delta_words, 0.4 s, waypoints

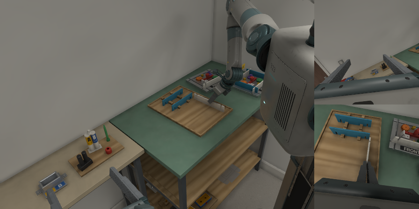R 241 851 1169, -35 86 36, 72 0 69, 5. L -196 432 321, -62 7 78, 76 30 57, 128. Base. Camera 901, -5 59 81, 100 9 0

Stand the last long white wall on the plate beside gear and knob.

R up 40 tipaway 0 close 5 B501501500
